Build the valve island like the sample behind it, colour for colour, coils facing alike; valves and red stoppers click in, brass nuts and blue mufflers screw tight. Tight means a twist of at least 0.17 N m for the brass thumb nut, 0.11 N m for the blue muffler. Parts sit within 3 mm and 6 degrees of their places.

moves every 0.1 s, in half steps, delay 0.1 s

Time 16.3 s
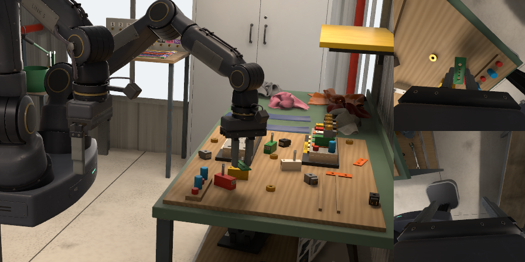C515 R449588513500600501478501402110e393491552 L532614599500600500407500464025e477527645

L511484638500456500500
L510486640499454502500
L511488638500456500500e479488568
L512488640500456500500
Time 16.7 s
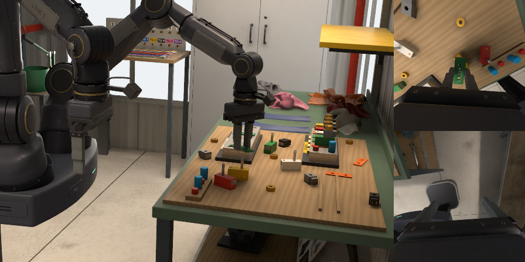C515 R449588513500600501478501402110e393491552 L534611627500600500423500436025e471521660

L513486639502456501500
L513486639502456501500
R498500499 L511488638500456500500
L510488631501458498500
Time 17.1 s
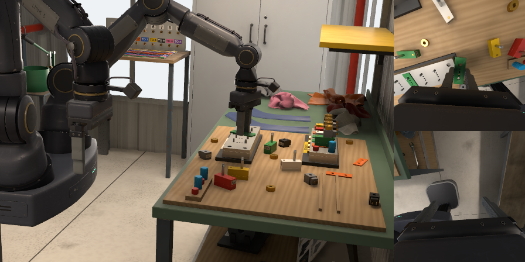C515 R449588513500600501478501402110e393491552 L537609656500600500447500416025e467519672

L510488626501460498500
L507498605500466500500
L505510583500474500500
L503530555502482501500
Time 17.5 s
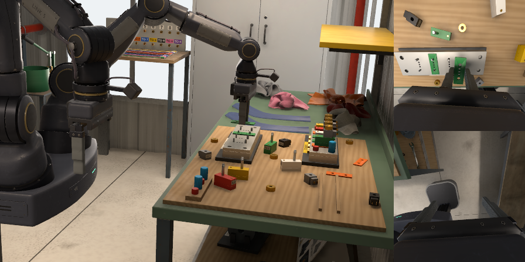C515 R449588513500600501478501402110e393491552 L539608681500600499471499404025e465521679

L502544537502488501500
L501544516
L498530504
L498514499
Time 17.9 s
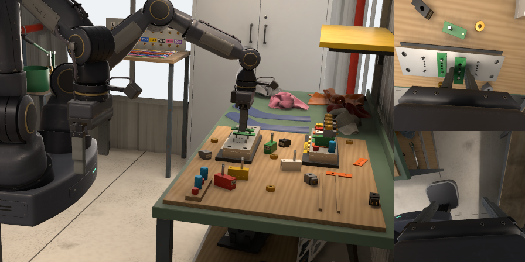C515 R449588514500600500478501402110e393491552 L540616688499600500478500402025e468526682

L498504499
hold
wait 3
L496498498
L497496496
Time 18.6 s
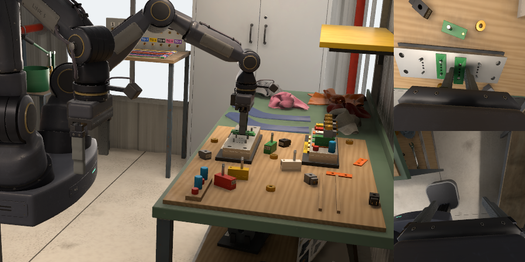C515 R449588513500600500478500402110e393491552 L540618688499600500478500402025e468527682

hold
L498498499
hold
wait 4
L496502498
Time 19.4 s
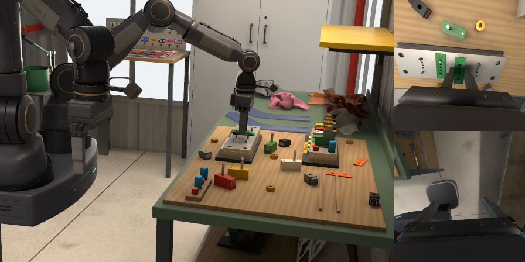C515 R449588513500600500478501402110e393491552 L540618687499600500478500402025e468526682

L496504498
L498508499
L497512501
L497516501
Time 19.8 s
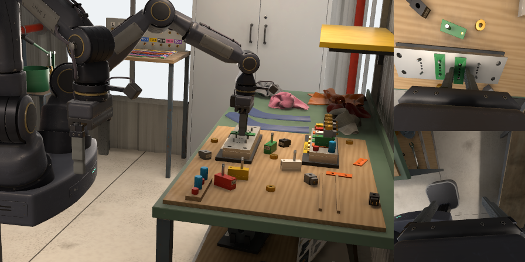C515 R449588513500600500478501402110e393491552 L539619687499600500478500402025e469527682

L498514499
L498510499
L498506499
L496504498
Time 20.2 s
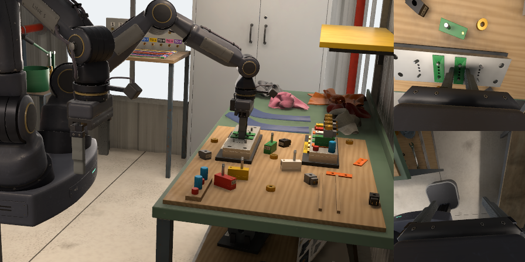C515 R449588513500600500478501402110e393491552 L539622687499600500478500402025e470528682

hold
hold
L498500499500500500510
L498500499500500500509
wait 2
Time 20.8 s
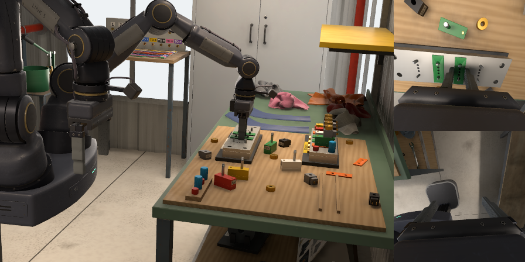C515 R449588513500600500478501402110e393491552 L539622687500600500478500402025e470528682

hold
hold
hold
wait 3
L498490499
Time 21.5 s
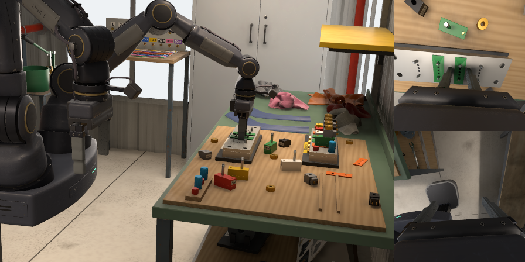C515 R449588513500600500478501402110e393491552 L539622687500600500478500402034e470528682

L497478496
L495460488501496498500
L489450477501492498497
L481458457500486500500
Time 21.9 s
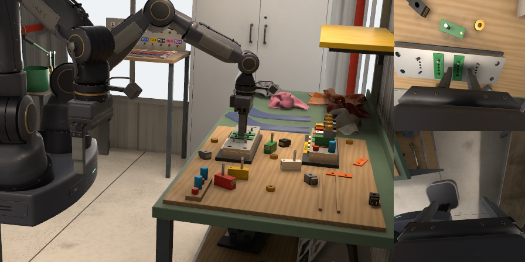C515 R449588514500600500478500402110e393491552 L539617686500600500480500402034e468526682

L474476437500480500500
L466492413500472500500
L457500395500466500500
L452504382500462500500
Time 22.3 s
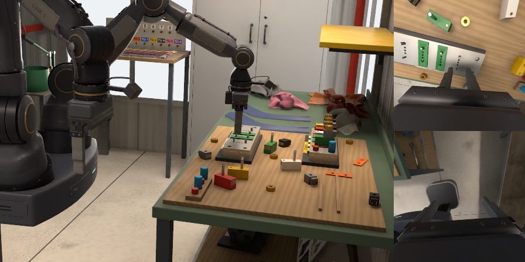C515 R449588514500600500478500402110e393491552 L534613674500600501493501400031e464519677

L451506376500460500500
L449506375498458499500e490478453
L449506380498460499500
L450506378500460500500
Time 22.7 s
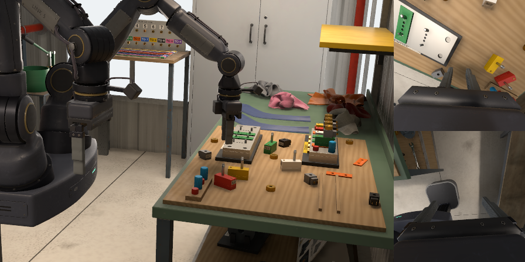C515 R449588513500600500478501402110e393491552 L523615646500600500525500403031e461512666

L449506375500458500500
L451506379499460502500
L451506379497460501500
L457506391500464500500
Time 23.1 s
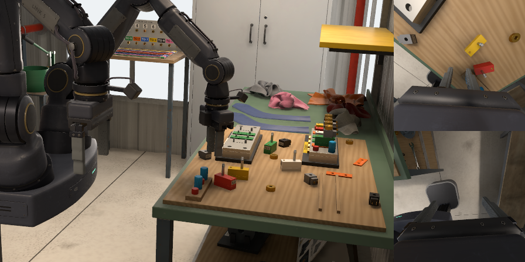C515 R449588513500600500478500402110e393491552 L513616620500600500551500414031e460509653

L463506409500470500500
L472512432498478499500
L479520453498482499500
L488528476
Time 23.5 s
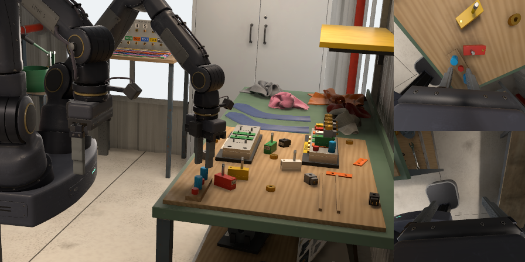C515 R449588513500600501478501402110e393491552 L507619603500600500567500426031e459509640

L494528490
L496520498500500500500
L499508502
L499502502
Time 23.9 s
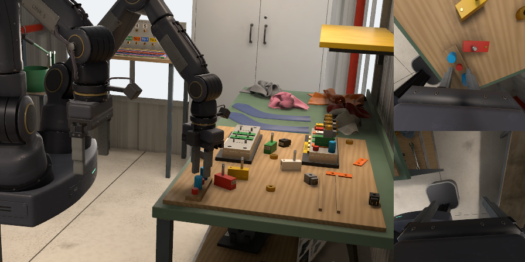C515 R449588513500600501478501402110e393491552 L506624600500600500569500428031e461511636

hold
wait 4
L498498504
hold
hold
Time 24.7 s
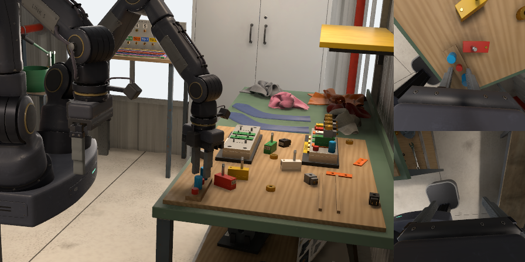C515 R449588513500600501478501402110e393491552 L506624601500600500569500428031e461511636

hold
L499506502
L501514503
L500520504
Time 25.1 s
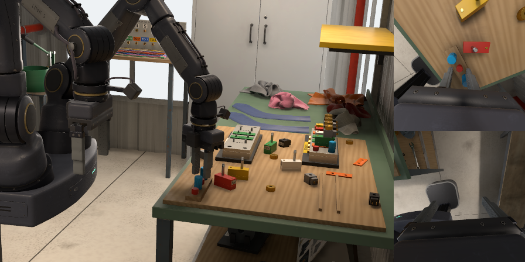C515 R449588513500600501478501402110e393491552 L506625601500600500569500428031e461511636

L499522502
L499518502
L499512502
L499504502
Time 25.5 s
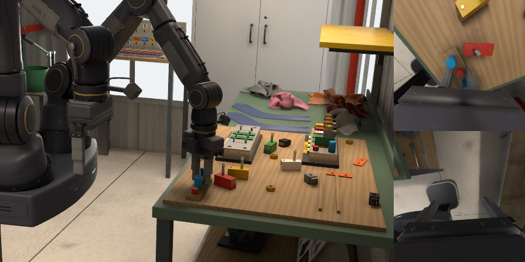C515 R449588513500600501478501402110e393491552 L506629601500600500569500428031e463514635

hold
hold
L497498501500500500469
hold
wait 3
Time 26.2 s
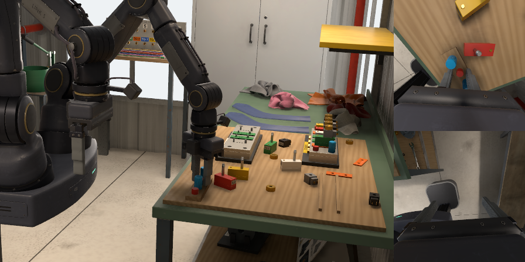C515 R449588513500600501478501402110e393491552 L506629601500600500569500428031e464514635

hold
hold
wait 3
L499490502
L499476502
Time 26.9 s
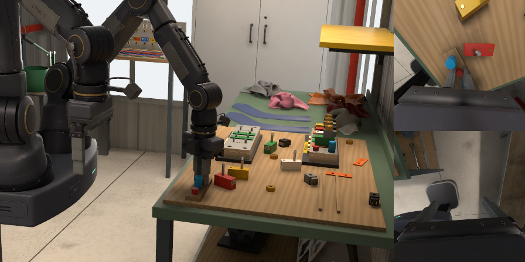C515 R449588513500600501478501402110e393491552 L506629601500600500569500428016e464514635

L500452504
L501434512
L505426525
L511430544500498500500
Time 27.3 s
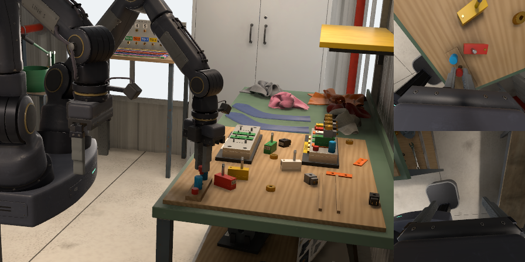C515 R449588513500600501478501402110e393491552 L506619603500600500569500428016e460510638

L519448573e484482557
L526468594500498500500e491490563
L532486617500496500500
L535498625
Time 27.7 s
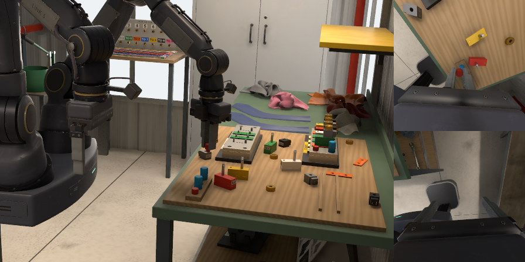C515 R449588513500600501478501402110e393491552 L511609619500600500570500429016e455506649

L535502630500496500500
L535502630
L536502633500498500500
L536502628500498500500
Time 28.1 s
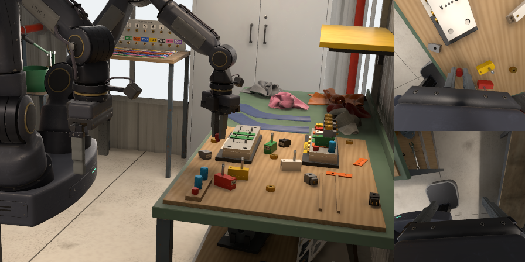C515 R449588513500600501478501402110e393491552 L519610646500600500572500430016e456507661

L536502628501496498500
L536504628
L537504631500496500500
L537502631500496500500
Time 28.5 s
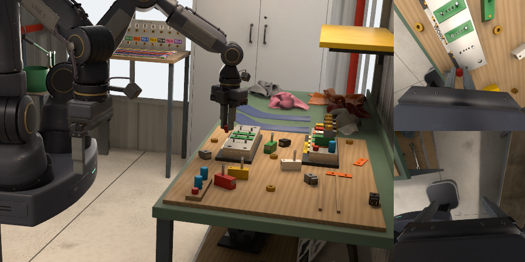C515 R449588513500600501478501402110e393491552 L527611673500600500573500432016e458511670

L535502630
L535502625501498498500
L535502625503496499500
L535502625
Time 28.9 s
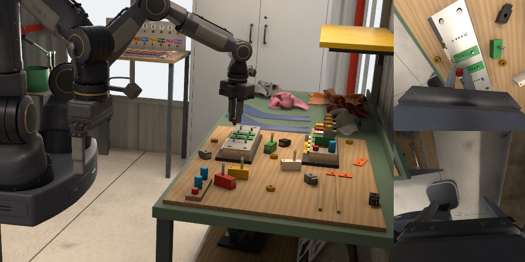C515 R449588513500600501478501402110e393491552 L534611700500600500575500434016e464520679

L530502609501498498500
L525502589
L518512565501498498500
L511524541
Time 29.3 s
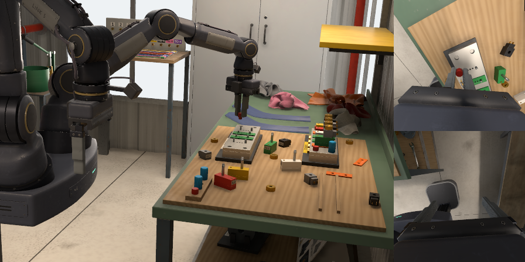C515 R449588514500600501478501402110e393491552 L540612720500600500576500435016e471534688

L503528520
L502522505
L498512499
hold
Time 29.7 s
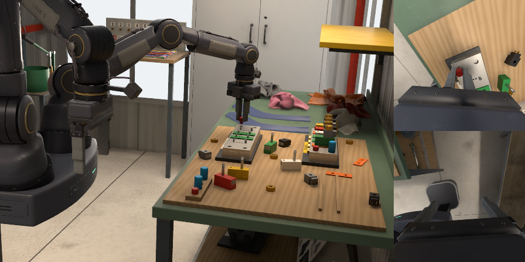C515 R449588514500600500478500402110e393491552 L542618726500600500576500435016e473541690

L498498499
hold
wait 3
L497498496
L498498495
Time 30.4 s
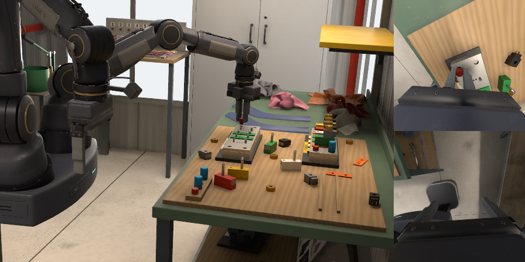C515 R449588514500600500478500402110e393491552 L542618726500600500576500435016e474542690

L497496496
hold
hold
hold
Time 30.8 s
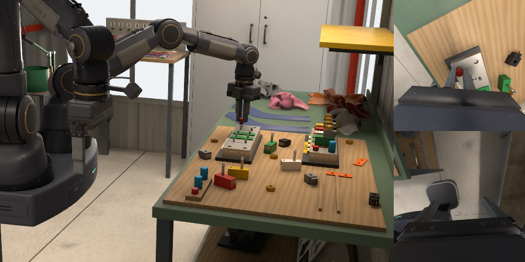C515 R449588514500600500478500402110e393491552 L542618725500600500576500435016e474541690

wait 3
L498502499
L498506499
L498512499
L498514499
L498516499
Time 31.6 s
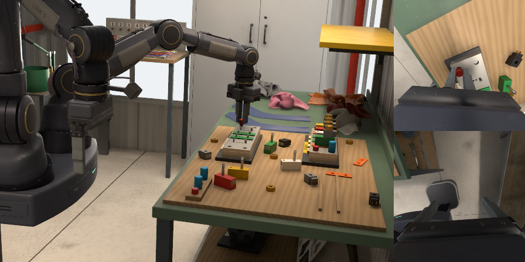C515 R449588514500600500478500402110e393491552 L542620725500600500576500435016e474542690

L496520498
L499518497
L497524496
hold
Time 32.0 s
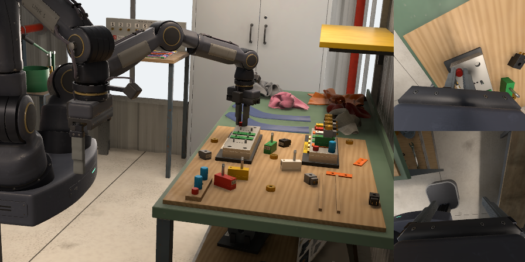C515 R449588513500600500478501402110e393491552 L542622726501600501576500435016e474543691

hold
hold
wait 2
L497514496
L497506496
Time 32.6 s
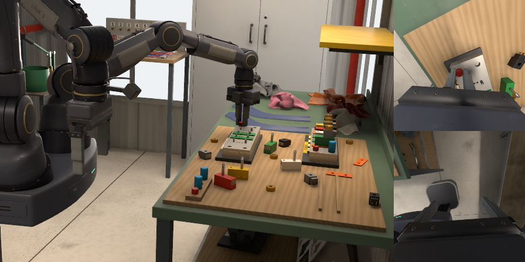C515 R449588513500600501478501402110e393491552 L542622726501600501576500435016e474543691

L497500496
L497496496
hold
hold
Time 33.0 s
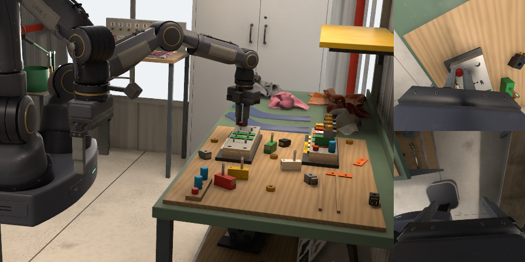C515 R450588514500600500478500402110e393491552 L542622726500600500576500435016e474543690

L497496496500500500510
hold
hold
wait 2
L498496499
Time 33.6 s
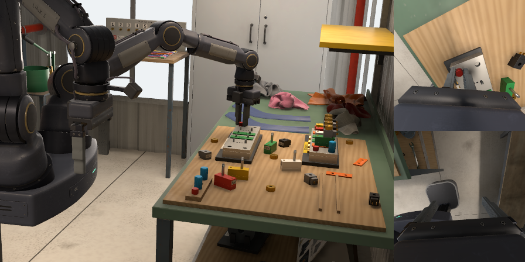C515 R449588514500600500478500402110e393491552 L542622726500600500576500435026e474543690

hold
hold
hold
L496486498
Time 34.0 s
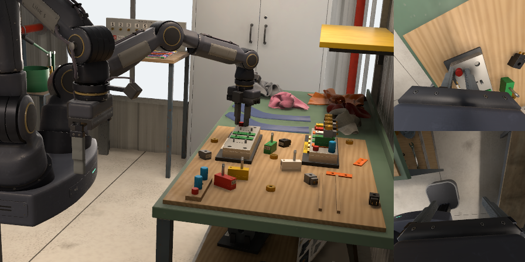C515 R449588514500600500478500402110e393491552 L542622726500600500576500435026e474543690

L498472495
L495458484
L490450470500498500506
L482460446
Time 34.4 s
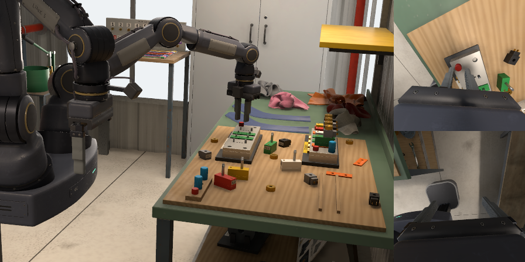C515 R449588514500600500478500402110e393491552 L541616724500600500576500435026e473540689

L475476420500496500500
L467492392500494500500
L463500378500492500500
L460504367499492502500
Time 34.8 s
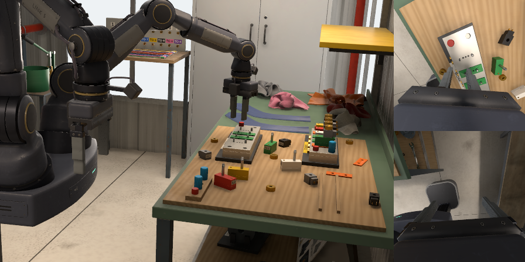C515 R449588514500600500478500402110e393491552 L536612706501600501578500438032e468526683

L459504365499492502500e473450457
L458506362500494500500e474458458
L460504363500494500500
L460504363500492500500
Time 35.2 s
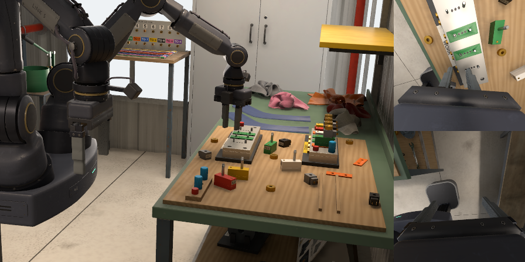C515 R449588513500600500478500402110e393491552 L529613682500600501581500442032e462515673

L460504366500492500500
L460506363497492501500
L460506367497492501500
L460506367500492500500
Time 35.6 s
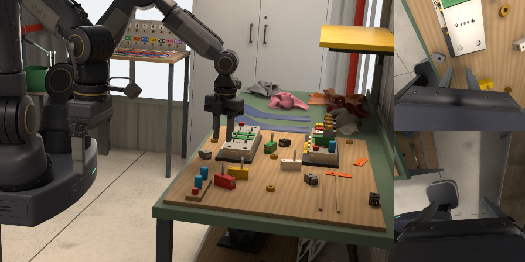C515 R449588513500600500478500402110e393491552 L521614649500600500585500447032e459509662

L459504365500494500500
L460504363500494500500
L461506364498492499500
L462506367498492499500
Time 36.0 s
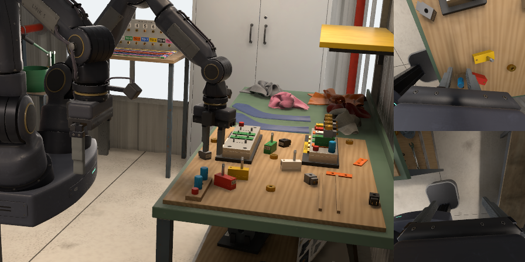C515 R449588513500600500478500402110e393491552 L513616621500600501587500451032e458507649

L460504367499492502500
L462504375499494502500
L467506389500494500500
L474510415
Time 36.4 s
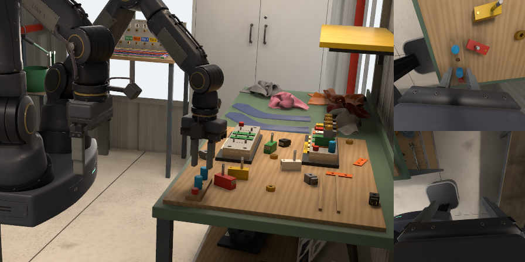C515 R449588513500600501478501402110e393491552 L506617597500600501590501456032e457509633

L481516441498496499500
L488526467e512516477
L494530486e515516488
L497522496
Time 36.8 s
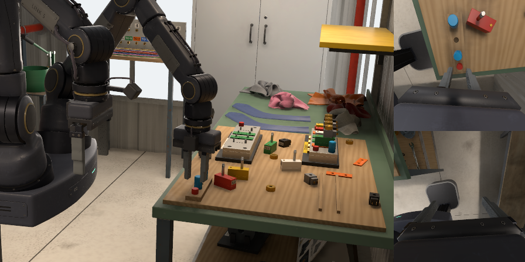C515 R449588513500600501478501402110e393491552 L502622583500600500591500458032e457512624

L499510502
hold
L499500502
hold
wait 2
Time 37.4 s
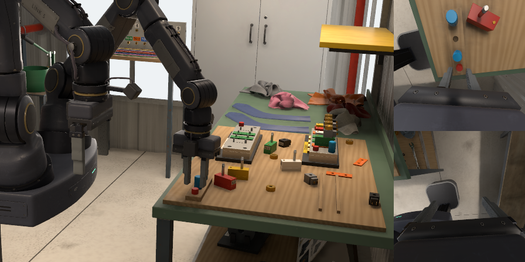C515 R449588513500600501478501402110e393491552 L502624582500600500591500458032e459513623

hold
L498498504
L499498506
hold
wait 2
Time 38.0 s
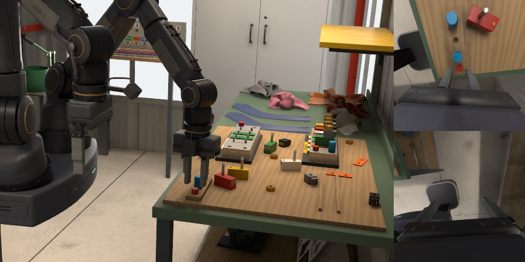C515 R449588513500600501478501402110e393491552 L502624583500600500591500458032e459513623

L498506504
L499514506
L502520505
L501520503
L499516502
